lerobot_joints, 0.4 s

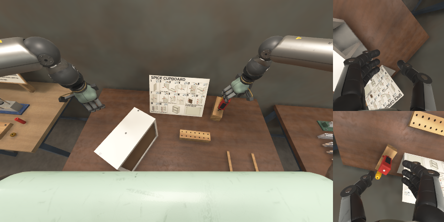R joints 109 53 -125 96 -66 1 31, 569 -379 306, 13 -6 -99, -19 98 -9, 63, tips 0 -41 145, 23 40 147, 0 40 147, -23 39 147. L joints 117 63 -122 120 -73 -7 -10, 495 357 350, 22 8 -97, 87 44 23, 40, tips 0 30 145, 23 -28 147, 0 -28 146, -23 -28 147. Torso joints 915. Base. Head 0 57. Camera 125 0 848, 54 0 -84, 0 -100 0
{"right_j1.pos": 108.9, "right_j2.pos": 52.8, "right_j3.pos": -125.0, "right_j4.pos": 96.1, "right_j5.pos": -65.7, "right_j6.pos": 1.2, "right_j7.pos": 30.7, "right_grip.pos": 50, "right_thumb_x.pos": 0.0, "right_thumb_y.pos": -40.9, "right_thumb_z.pos": 145.0, "right_index_x.pos": 23.0, "right_index_y.pos": 39.7, "right_index_z.pos": 146.7, "right_middle_x.pos": 0.0, "right_middle_y.pos": 39.5, "right_middle_z.pos": 146.8, "right_ring_x.pos": -23.0, "right_ring_y.pos": 39.0, "right_ring_z.pos": 146.6, "left_j1.pos": 116.5, "left_j2.pos": 63.3, "left_j3.pos": -122.4, "left_j4.pos": 119.6, "left_j5.pos": -73.3, "left_j6.pos": -7.2, "left_j7.pos": -9.5, "left_grip.pos": 32, "left_thumb_x.pos": 0.0, "left_thumb_y.pos": 29.6, "left_thumb_z.pos": 145.0, "left_index_x.pos": 23.0, "left_index_y.pos": -28.0, "left_index_z.pos": 147.0, "left_middle_x.pos": 0.0, "left_middle_y.pos": -27.8, "left_middle_z.pos": 146.3, "left_ring_x.pos": -23.0, "left_ring_y.pos": -27.9, "left_ring_z.pos": 146.7, "t1.pos": 915.3, "forward.pos": 0.0, "left.pos": 0.0, "turn_left.pos": 0.0, "pan.pos": 0.0, "tilt.pos": 57.3}

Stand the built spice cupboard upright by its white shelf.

{"right_j1.pos": 115.0, "right_j2.pos": 58.2, "right_j3.pos": -125.7, "right_j4.pos": 110.0, "right_j5.pos": -68.3, "right_j6.pos": -4.2, "right_j7.pos": 8.0, "right_grip.pos": 50, "right_thumb_x.pos": 0.0, "right_thumb_y.pos": -40.6, "right_thumb_z.pos": 145.4, "right_index_x.pos": 23.0, "right_index_y.pos": 39.7, "right_index_z.pos": 146.7, "right_middle_x.pos": 0.0, "right_middle_y.pos": 39.2, "right_middle_z.pos": 146.8, "right_ring_x.pos": -23.0, "right_ring_y.pos": 38.9, "right_ring_z.pos": 146.8, "left_j1.pos": 116.5, "left_j2.pos": 63.3, "left_j3.pos": -122.4, "left_j4.pos": 119.6, "left_j5.pos": -73.4, "left_j6.pos": -7.2, "left_j7.pos": -9.6, "left_grip.pos": 32, "left_thumb_x.pos": 0.0, "left_thumb_y.pos": 29.5, "left_thumb_z.pos": 144.7, "left_index_x.pos": 23.0, "left_index_y.pos": -27.4, "left_index_z.pos": 146.9, "left_middle_x.pos": 0.0, "left_middle_y.pos": -28.3, "left_middle_z.pos": 146.2, "left_ring_x.pos": -23.0, "left_ring_y.pos": -27.6, "left_ring_z.pos": 146.5, "t1.pos": 914.7, "forward.pos": 0.0, "left.pos": -0.1, "turn_left.pos": 0.0, "pan.pos": 0.1, "tilt.pos": 57.3}
